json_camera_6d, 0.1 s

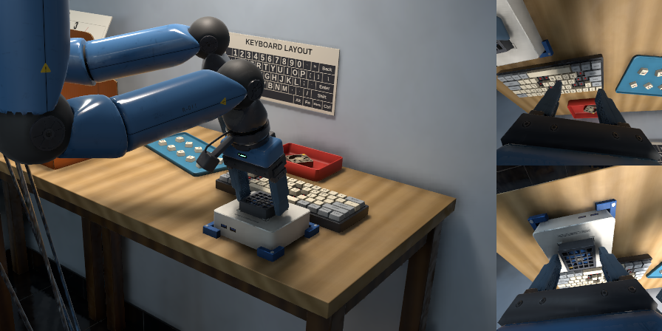R 23 57 1043, 17 81 57, -78 -24 57, 72. L -12 -41 1191, 26 83 49, -49 -33 81, 64. Base. Camera 491, 3 -93 -36
{"right": {"position": [0.023, 0.057, 1.043], "rotation": [-0.601, 0.538, -0.590, -0.782, -0.244, 0.574], "gripper": 0.072}, "left": {"position": [-0.012, -0.041, 1.191], "rotation": [-0.834, 0.452, -0.317, -0.486, -0.329, 0.810], "gripper": 0.064}, "base": [0.000, 0.000, 0.000]}

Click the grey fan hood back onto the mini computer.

{"right": {"position": [0.024, 0.057, 1.043], "rotation": [-0.602, 0.534, -0.593, -0.782, -0.245, 0.574], "gripper": 0.076}, "left": {"position": [-0.012, -0.041, 1.191], "rotation": [-0.834, 0.452, -0.317, -0.486, -0.329, 0.810], "gripper": 0.064}, "base": [0.000, 0.000, 0.000]}
